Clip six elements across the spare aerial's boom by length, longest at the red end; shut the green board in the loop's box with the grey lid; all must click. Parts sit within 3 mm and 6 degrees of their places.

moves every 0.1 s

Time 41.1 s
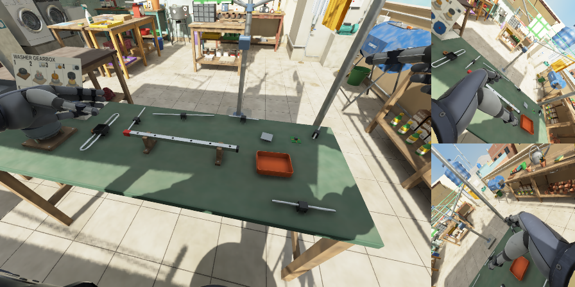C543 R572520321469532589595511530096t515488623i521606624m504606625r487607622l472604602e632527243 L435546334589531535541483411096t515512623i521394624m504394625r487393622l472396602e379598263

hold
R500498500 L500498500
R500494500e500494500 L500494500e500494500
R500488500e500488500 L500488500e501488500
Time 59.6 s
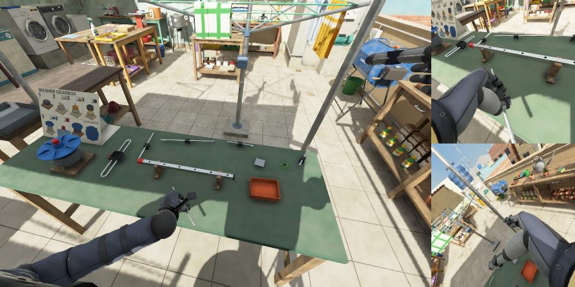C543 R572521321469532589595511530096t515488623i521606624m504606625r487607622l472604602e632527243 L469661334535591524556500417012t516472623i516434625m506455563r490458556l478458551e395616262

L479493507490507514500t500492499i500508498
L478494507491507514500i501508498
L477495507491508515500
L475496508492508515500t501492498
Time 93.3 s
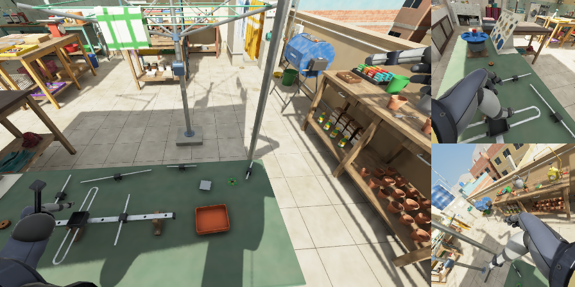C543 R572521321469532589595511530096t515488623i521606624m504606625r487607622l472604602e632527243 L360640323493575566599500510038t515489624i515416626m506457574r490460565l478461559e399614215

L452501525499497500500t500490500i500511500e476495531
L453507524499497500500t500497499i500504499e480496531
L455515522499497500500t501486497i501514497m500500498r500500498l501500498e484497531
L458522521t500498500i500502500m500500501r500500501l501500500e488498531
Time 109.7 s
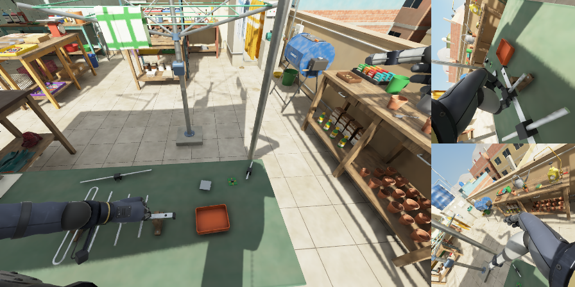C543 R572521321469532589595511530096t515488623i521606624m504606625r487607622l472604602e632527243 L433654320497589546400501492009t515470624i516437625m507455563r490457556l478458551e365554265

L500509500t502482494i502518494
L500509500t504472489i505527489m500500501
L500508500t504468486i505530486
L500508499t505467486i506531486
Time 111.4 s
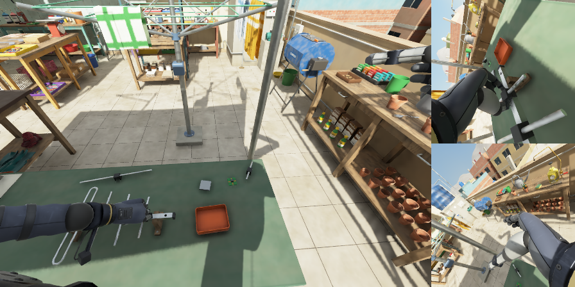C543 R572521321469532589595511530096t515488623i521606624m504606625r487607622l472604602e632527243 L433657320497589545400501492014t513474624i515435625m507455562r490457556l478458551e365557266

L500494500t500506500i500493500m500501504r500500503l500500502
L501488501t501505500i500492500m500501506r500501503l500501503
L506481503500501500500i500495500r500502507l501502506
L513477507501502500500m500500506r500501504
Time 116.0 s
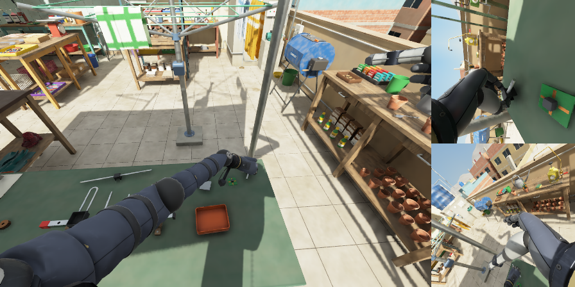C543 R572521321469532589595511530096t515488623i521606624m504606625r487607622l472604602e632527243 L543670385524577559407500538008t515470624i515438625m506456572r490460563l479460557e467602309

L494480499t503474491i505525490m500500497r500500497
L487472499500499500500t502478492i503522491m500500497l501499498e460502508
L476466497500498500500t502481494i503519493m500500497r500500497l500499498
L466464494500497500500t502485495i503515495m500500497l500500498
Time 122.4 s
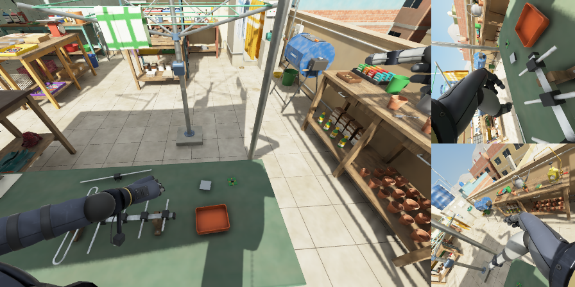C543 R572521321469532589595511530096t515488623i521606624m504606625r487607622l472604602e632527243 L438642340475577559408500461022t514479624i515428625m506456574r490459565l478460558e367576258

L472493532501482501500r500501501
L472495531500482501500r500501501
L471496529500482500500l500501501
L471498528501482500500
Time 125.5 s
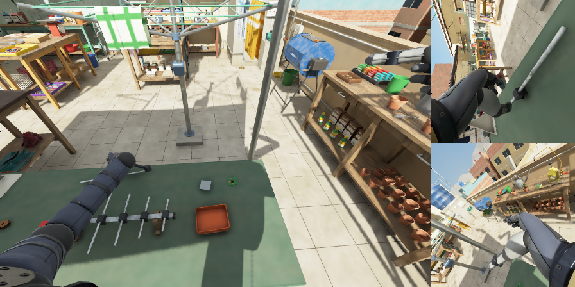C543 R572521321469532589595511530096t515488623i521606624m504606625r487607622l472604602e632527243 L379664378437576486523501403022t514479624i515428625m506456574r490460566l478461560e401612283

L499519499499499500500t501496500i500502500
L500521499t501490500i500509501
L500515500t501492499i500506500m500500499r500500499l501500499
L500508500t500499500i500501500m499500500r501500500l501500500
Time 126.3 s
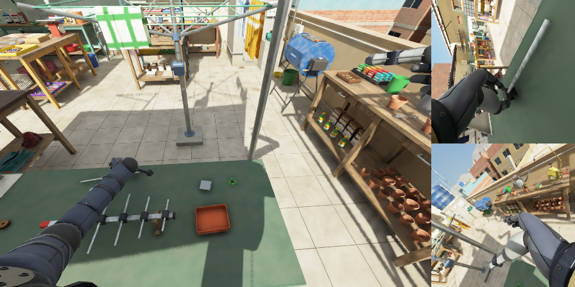C543 R572521321469532589595511530096t515488623i521606624m504606625r487607622l472604602e632527243 L379672377437576484524500403009t515470624i516437625m506456572r490460564l479461558e404614284

L500489500t503472488i505528487m501500497r500500497l501500497
L499478500500501500500t503472489i504527488m501500497r500500497
L499467499t503474490i504527489m500500497l501499497
L498456498500503500500t503475491i505525490m500500497r500500497e479487494
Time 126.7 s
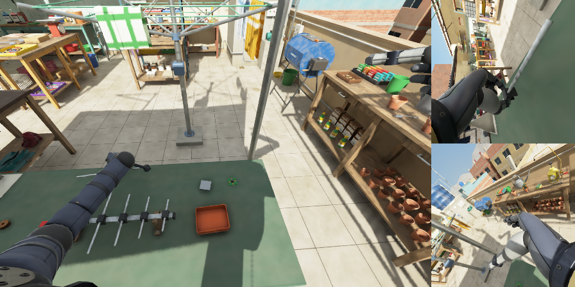C543 R572521321469532589595511530096t515488623i521606624m504606625r487607622l472604602e632527243 L378661377436576485522500403008t515470624i517437625m506456569r490460561l479460555e400612282

L496448498500505500500t502477492i503523491m500500497l500500498e475483493
L493445497500507500500t502479493i502521492m500500497r500499497l500500498e472480492
L491445495499509500500t502482494i503519494m500500497l500500498e471477490
L488446492499512500500t501483495i502517495m500500497r500499498l500499498e468472485
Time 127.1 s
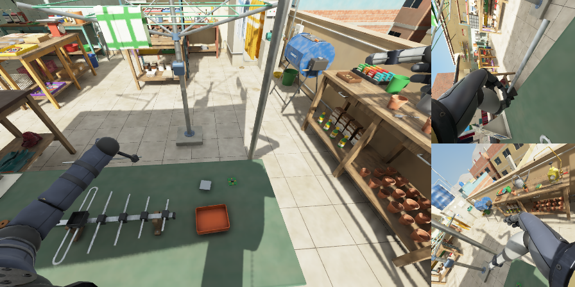C543 R572521321469532589595511530096t515488623i521606624m504606625r487607622l472604602e632527243 L375637376435576493510500401009t515470624i515437625m507456565r490459558l479460553e389604278

L486447490500514500500t502485495i503516495r500499498e465466480
L485452488500517500500t501487496i502514495m500499498l500499499e464461475
L484458486499519500500t501488497i502512496r499499499l500499499
L486465485499519499500t501489497i502511496r499499499e472462468
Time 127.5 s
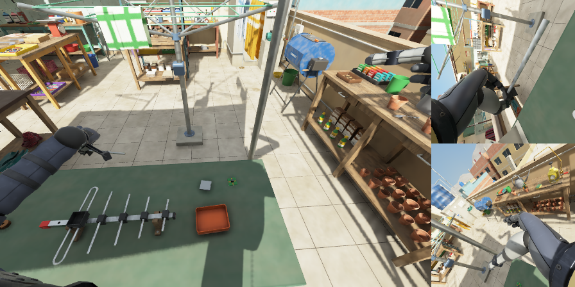C543 R572521321469532589595511530096t515488623i521606624m504606625r487607622l472604602e632527243 L369618371435575510485499401010t515471624i515437625m507455563r490458556l478459551e374588268

L488471484500519499500t501487496i502513496r499498499e483480467
L488478482500520499500t501485496i502514496e492496466
L488482481500520500500t502481494i503518494r500499500
L487485479500519500500t502480493i503519493
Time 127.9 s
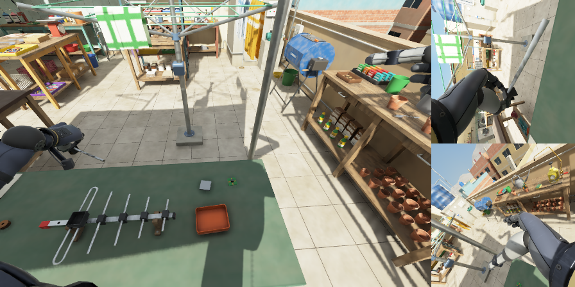C543 R572521321469532589595511530096t515488623i521606624m504606625r487607622l472604602e632527243 L364609364441576528457500410009t515470624i516437625m507455563r490457556l478459551e369583254

L488489477500519500500t502482494
L489492475500519500500t501483495i502518494
L490495474500519500500
L491500472499519500500
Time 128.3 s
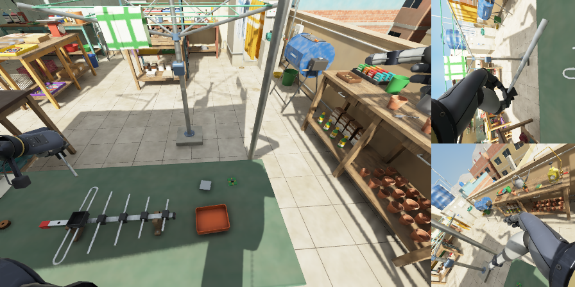C543 R572521321469532589595511530096t515488623i521606624m504606625r487607622l472604602e632527243 L360606354451576544434500425009t515470624i515437625m507455563r490457556l478459551e371587242

L491503471499519500500t501485496i503516495
L492506470499519500500i502515495
L493510468500520500500t501486496i502514496
L494515466500520500500t501487496i502513496
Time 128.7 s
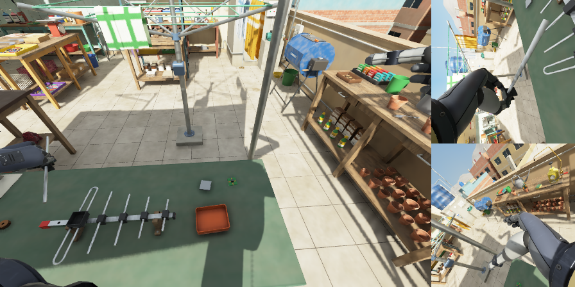C543 R572521321469532589595511530096t515488623i521606624m504606625r487607622l472604602e632527243 L357609341465575556415500447010t515470624i515437625m507455563r490457556l478459551e374592233

L494519465499519500500
L495524464499519500500i502513496
L495531464499520500500
L496539465499519500500
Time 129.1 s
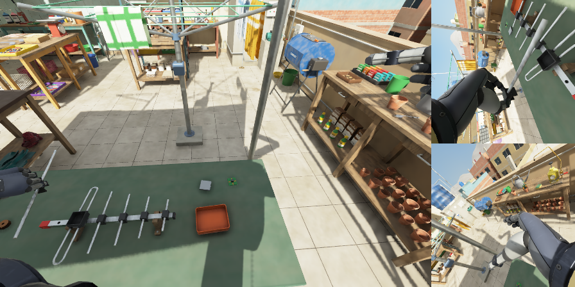C543 R572521321469532589595511530096t515488623i521606624m504606625r487607622l472604602e632527243 L356620326482575564404500473010t515470624i515437625m507455563r490457556l478459551e378597227

L497545467499517500500e507506491
L498550473499513499500
L498551479499510500500
L499546487499507500500
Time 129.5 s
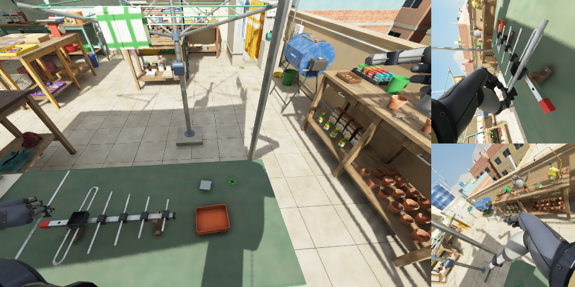C543 R572521321469532589595511530096t515488623i521606624m504606625r487607622l472604602e632527243 L355640315494575566400500490010t515470624i515437625m507455563r490457556l478459551e382601224

L500538493
L501527497499501500500
L501516499
L500506499
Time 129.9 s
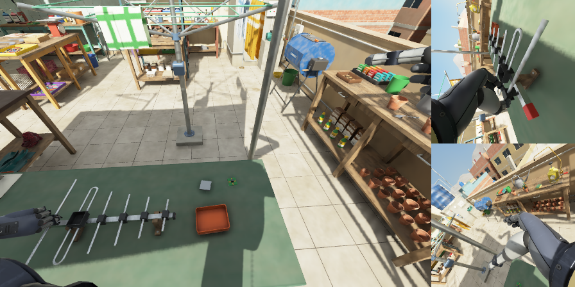C543 R572521321469532589595511530096t515488623i521606624m504606625r487607622l472604602e632527243 L355651314495575565400500492010t515470624i515437625m507455563r490457556l478459551e384604226

L500502499
L500500500
hold
hold
L500502500499501500500
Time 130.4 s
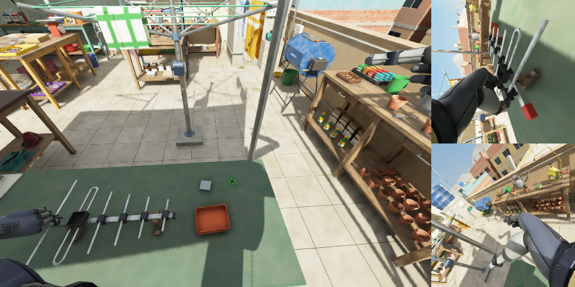C543 R572521321469532589595511530096t515488623i521606624m504606625r487607622l472604602e632527243 L355651314495576565400500492010t515470624i515437625m507455563r490457556l478459551e384604226

L499505500499502500500
L499508501
L499509501
L500510500
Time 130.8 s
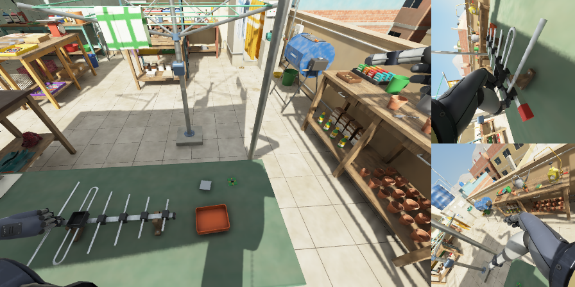C543 R572521321469532589595511530096t515488623i521606624m504606625r487607622l472604602e632527243 L355654314496576565400500494010t515470624i515437625m507455563r490457556l478459551e383604228

L501510499t501483495i503517494
L500508500t502473490i505527489m500500501r500500501
L500507500t503469487i506531486
L500509500t504468486i506532485r500500499
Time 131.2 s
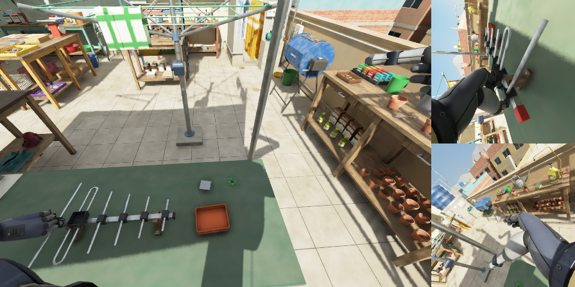C543 R572521321469532589595511530096t515488623i521606624m504606625r487607622l472604602e632527243 L355657315496576565400500494008t514470624i515437625m507455563r490457557l478459551e384605229

L500512500r500500499
L500513500
L500515500
hold
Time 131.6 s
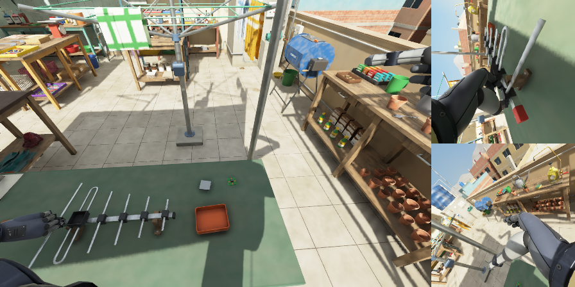C543 R572521321469532589595511530096t515488623i521606624m504606625r487607622l472604602e631527244 L354658315496575566400500494008t512469623i515437625m507455563r490457556l478459551e383606231

hold
hold
L500508500t505476491i505525490m500500499e498498499
L500503500t501492498i501509498m500500499
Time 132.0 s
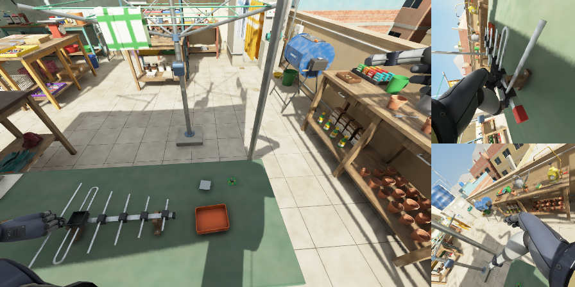C543 R572521321469532589595511530096t515488623i521606624m504606625r487607622l472604602e632527244 L354657314496575566400500494009t512470623i515437625m507455563r490457556l478459551e383605230

L500501501t500501500i500499500m500500501
L500500501t500502500i500498500m500500501
Lt500503500i500497500
L500498501t500504500i500496500
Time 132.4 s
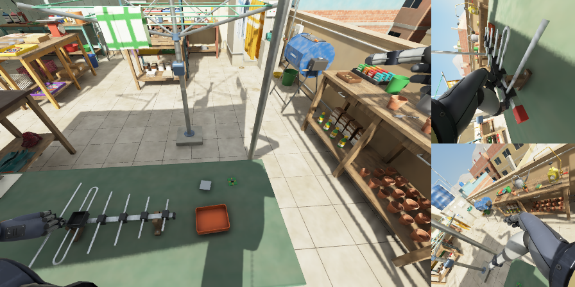C543 R572521321469532589595511530096t515488623i521606624m504606625r487607622l472604602e632527243 L355657314496576565400500494013t512473623i515434625m507455564r490457556l478459551e384605229

L500493500t501507500i500493500m500499503r500502503l500500503
L501487501t502505501m500500506r500503504l500501503
L502482508499498500500r500501505l501502506
L504479518497495500500i500499500m499500505r500501503l500501504
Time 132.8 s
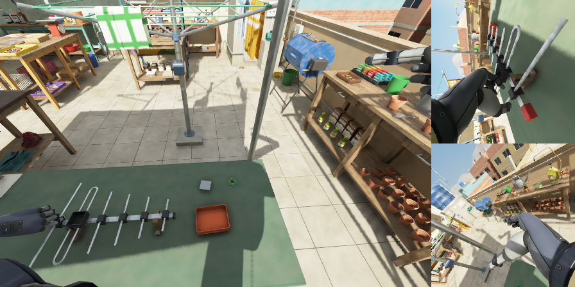C543 R572521321469532589595511530096t515488623i521606624m504606625r487607622l472604602e632527243 L356651317495577564400500492022t514479624i515428625m507455569r490459561l478460556e383604228

L509479533495491499500t501500500m499501505
L514481545493489499500t501496500i500504500m500501505r500501505l501501503
L518485550492487498500t501491499i501508499m500501502r500500504l501501502e489492524
L522488549491486498500t501497500i500503500m500500501r500500504l501500502
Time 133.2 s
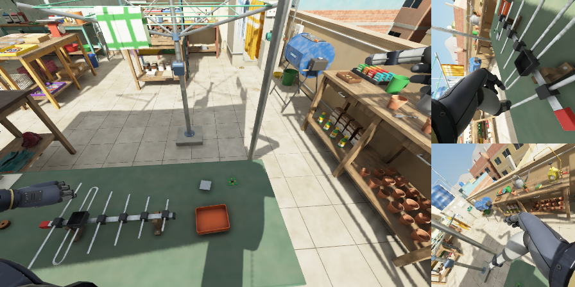C543 R572521321469533589595511529096t515488623i521606624m504606625r487607622l472604602e632527243 L361644335486584553403500475014t515473624i516433625m506456574r490460565l479461559e379601236

L526490547491485497500t501491498i501509498r500499500
L530491546492485497500t500502500i499499500r500500501
L534493543492485497500
L538495540492485496500t499505501i499496501
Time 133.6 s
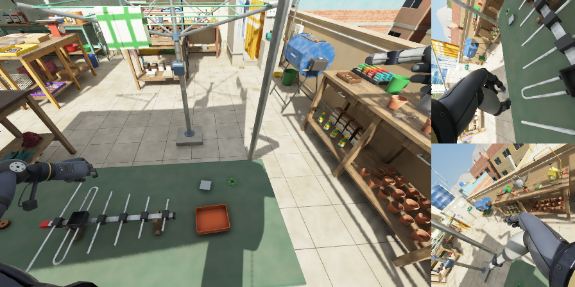C543 R572521321469532589595511529096t515488623i521606624m504606625r487607622l472604602e632527243 L374641353480590538411499454014t515473624i515433625m506456574r490460566l479461559e376597249

L541496537493485495500
L543497534493485495500
L545498531493485495500
L547499528494486494500
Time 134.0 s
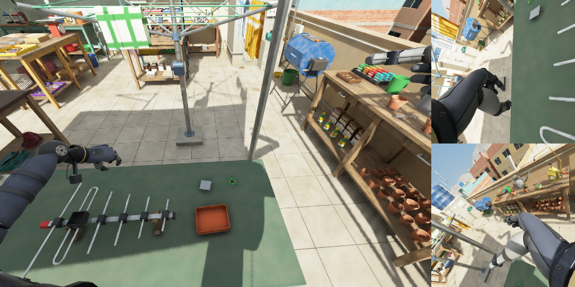C543 R572521321469532589595511529096t515488623i521606624m504606625r487607622l472604602e632527243 L393640367480595523423499436016t515475624i515432625m506456574r490460566l479461559e377596263

L549499524494486494500
L550500521494486494500
L551500519495486494500
L552501516496487493500
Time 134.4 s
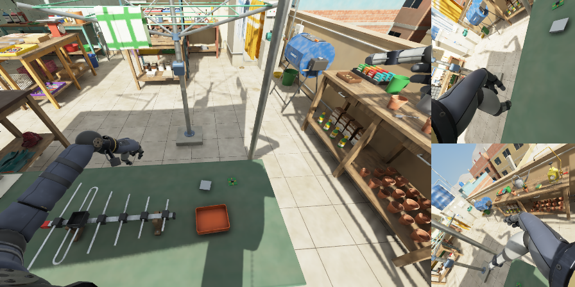C543 R572521321469532589595511529096t515488623i521606624m504606625r487607622l472604602e632527243 L414640375485598511437500422016t515475624i515432625m506456574r490460566l479461559e385601275

L552502514496487493500
L552503511496487493500
L552503509496487493500
L552503507496487493500
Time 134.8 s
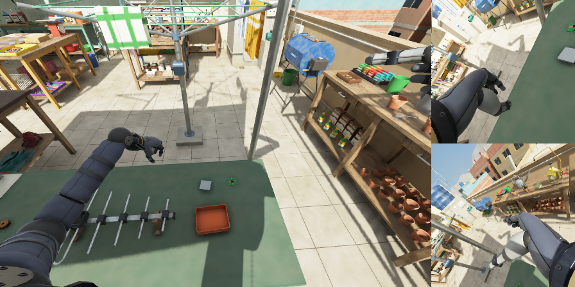C543 R572521321469532589595511529096t515488623i521606624m504606625r487607622l472604602e632527243 L437642380495600503453500411016t515475624i515432625m506456574r490460566l479461559e397608284

L553504505497487493500
L553505503498487493500
L552506501498487492500
L552506500498487492500
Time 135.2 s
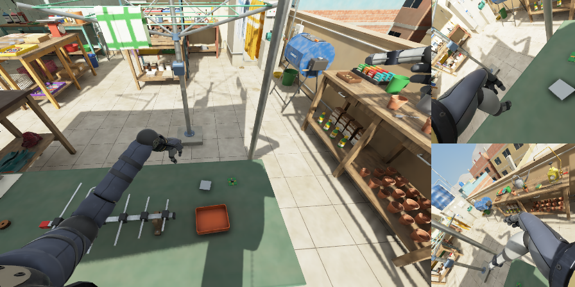C543 R572521321469532589595511529096t515488623i521606624m504606625r487607622l472604602e632527243 L460644381506600499471500404016t515475624i515432625m506456574r490460566l479461559e412615289

L552508497498488492500
L552509496498488492500
L551511494499487492500
L551512492499487492500
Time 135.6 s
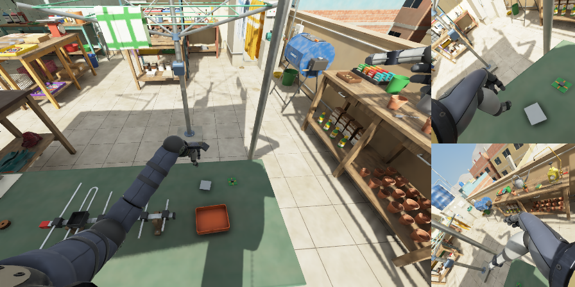C543 R572521321469532589595511529096t515488623i521606624m504606625r487607622l472604602e632527243 L482648379518598498490500401016t515475624i515432625m506456574r490460566l479461559e428621290

L550514490500487492500
L548517488500487492500e528509492
L546522487500487492500e515504496
L542526487501488493500e508501499
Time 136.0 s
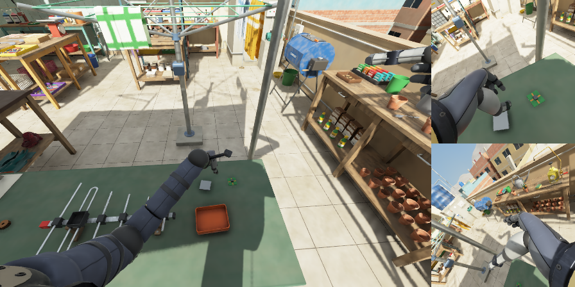C543 R572521321469532589595511529096t515488623i521606624m504606625r487607622l472604602e632527243 L503656374529596502509500400016t515475624i515432625m506456574r490460566l479461559e439625287

L532528489501490494500e503500501
L521528491501493496500e500499502
L510522495e497498502
L503514498500499499500e497498502
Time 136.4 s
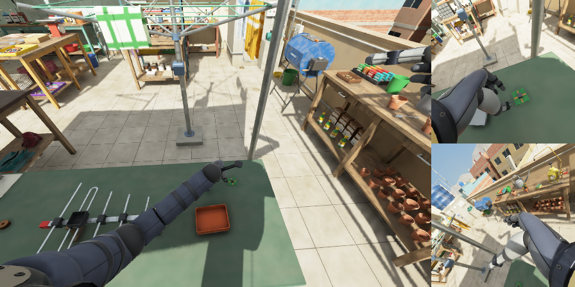C543 R572521321469532589595511530096t515488623i521606624m504606625r487607622l472604602e632527243 L511666371533594506517501401016t515475624i515432625m506456574r490460566l479461559e440625287

L500507500e497499502
hold
hold
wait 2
L511508502
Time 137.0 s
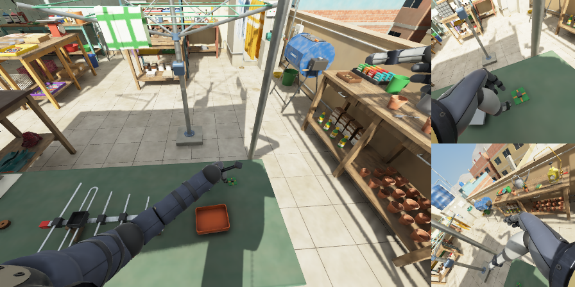C543 R572521321469532589595511530096t515488623i521606624m504606625r487607622l472604602e632527243 L511667371533594506517500401016t515475624i515432625m506456574r490460566l479461559e440624288

L522517504t500496500i500504500
L524518503500500499500i500503499r500500499
L516514502t500497500i500502500r500500499
L507507501t500497499i500503499
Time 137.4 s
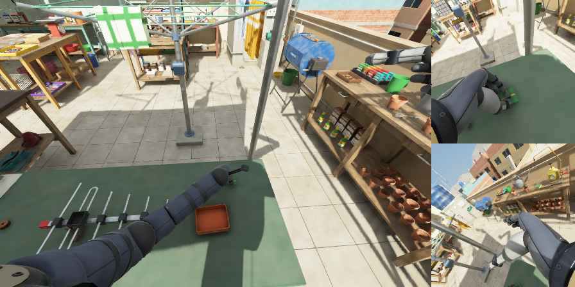C543 R572521321469532589595511529096t515488623i521606624m504606625r487607622l472604602e632527243 L519674372534594506517500401011t515472624i515435625m506456574r490460566l479461559e448624289

Lt501493498i501507498m500500498r500500498l500500498
Lt500499500i500501500m500500501r500500501l500501500
Lt500497500i500502500m500500499r500500499l500500499
L501500500t500494499i500505499m500500497r500500497l500500498
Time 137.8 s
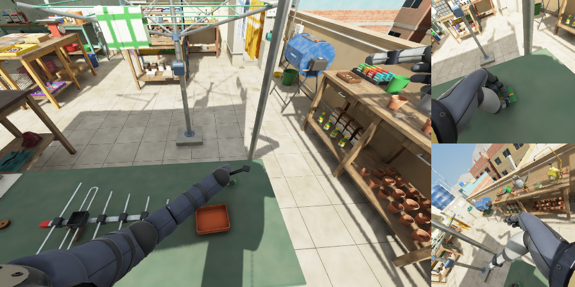C543 R572520321469532589595511530096t515488623i521606624m504606625r487607622l472604602e632527243 L520675372534594506517500401006t515468624i516438625m506456574r490460565l479461559e449624289

Lt500498501i500501501m500500501r500500501l500500501
Lt500499501i500500501
Lm500500502r500500502
Lt501495498i501505498m500500498r500499498l501499498
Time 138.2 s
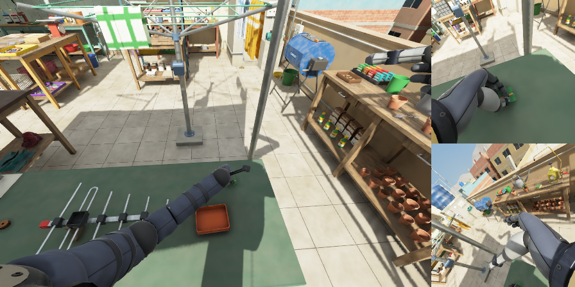C543 R572521321469532589595511530096t515488623i521606624m504606625r487607622l472604602e632527243 L520674372534594506517500402003t515466624i516439625m506457574r490460566l478461560e449624289

Lm500500497r500500497
L499496500t500495498m500500497r500500497
L499490500t500492498i500507498m500500497r500500497l500500498
L495480499500498500500m500500497r500500497l500500498
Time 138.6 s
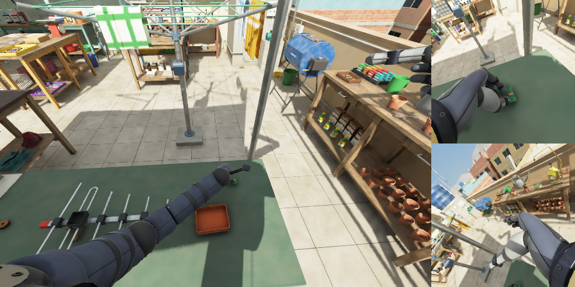C543 R572521321469532589595511530096t515488623i521606624m504606625r487607622l472604602e632527243 L520673372534594506517500402001t515464623i516440624m506456570r490460562l479460557e448624289

L489471499500497500500i501508498m500500497r500500497l500500498
L478465500500495500500m500500497r500500497l500499498e481498502
L469463499500492500500t501491497i501509497m500500497l500499498e474496504
L462466498500490500500t501489497i501510497m500500497r500499497l500499498e471497501
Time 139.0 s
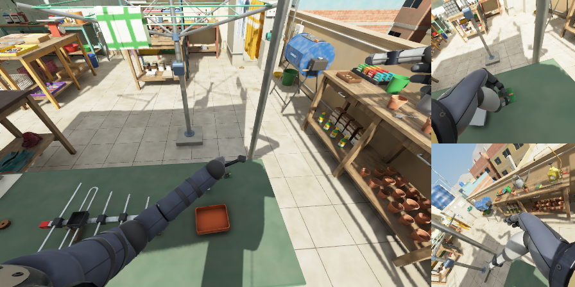C543 R572521321469532589595511530096t515488623i521606624m504606625r487607622l472604602e632527243 L511659372534594509525500403001t515464624i516441625m506456567r490460559l479459554e441623290

L457471496499489500500i502510497m500500497l500499498
L453476495499489500500l500499498
L452479494500488500500m500499498r499499499
L451482492500488500500
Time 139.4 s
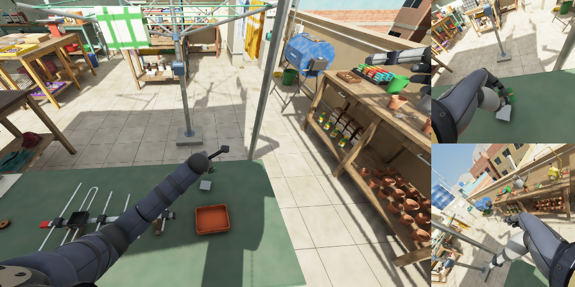C543 R572521321469532589595511530096t515488623i521606624m504606625r487607622l472604602e632527243 L492648370532594514541500409000t515464624i516441625m507456564r490459557l478458552e429623286

L450484491500487501500
L450487490499487501500i501511496r500498499e473498488
L450488489499487500500e472497487
L450489488500487500500e473497484
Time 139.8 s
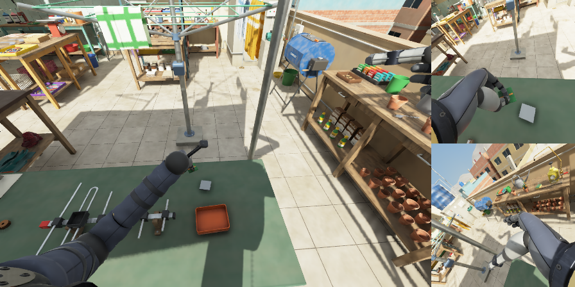C543 R572521321469532589595511530096t515488623i521606624m504606625r487607622l472604602e632527243 L471642366529594520557500418001t515464624i516441625m507455563r490457556l478458551e418623281

L450491486500487500500e474497482
L450492484500486500500e475496480
L451493483500486500500e476495479
L451494482500487501500
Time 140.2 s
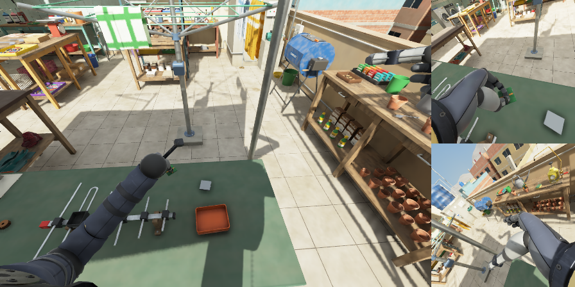C543 R572521321469532589595511530096t515488623i521606624m504606625r487607622l472604602e632527243 L449638360525594525572500431001t515464624i516441625m507455563r490457556l478458551e407621272

L451495481499487501500
L452496480499486500500
L453496479500486500500
L453497477500486501500e480491472
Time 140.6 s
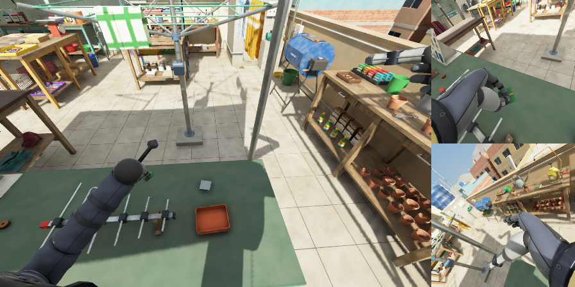C543 R572521321469532589595511530096t515488623i521606624m504606625r487607622l472604602e632527243 L429636352519594529584499447001t515464624i516441625m507455563r490457556l478458551e398619261

L453498476500486501500e481490472
L455500475500486500500e485492470
L456501474500485500500e490493469
L456502472499485500500
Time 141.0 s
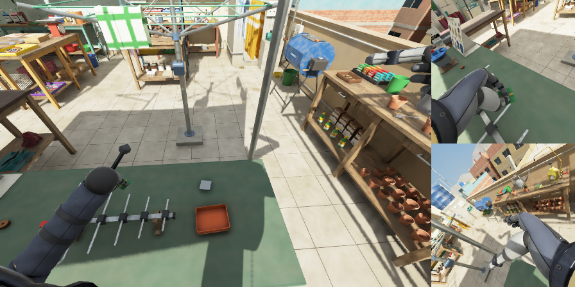C543 R572521321469532589595511530096t515488623i521606624m504606625r487607622l472604602e632527243 L409636341513594533594500465001t515464624i516441625m507455563r490457556l478458551e391615248

L456503471499485501500
L457505470500485501500
L459506470500485501500
L460509469500485500500e503496469
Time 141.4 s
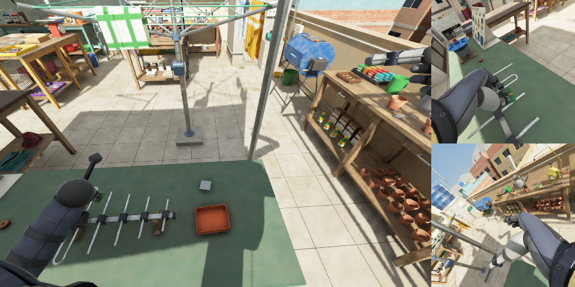C543 R572521321469532589595511530096t515488623i521606624m504606625r487607622l472604602e632527243 L390638329505594534599500487001t515464624i516441625m507455563r490457556l478458551e391614233

L462512470500486500500
L468516474500488500500
L476517480500490501500
L486515487499494501500
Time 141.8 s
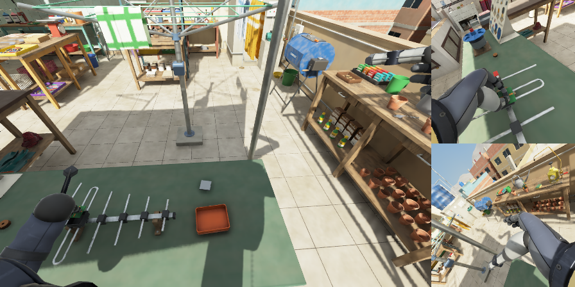C543 R572521321469532589595511530096t515488623i521606624m504606625r487607622l472604602e632527243 L376644318499594535600499504001t515464624i516441625m507455563r490457556l478458551e394613222

L495512494
L499507498500499500500
L500502500
hold
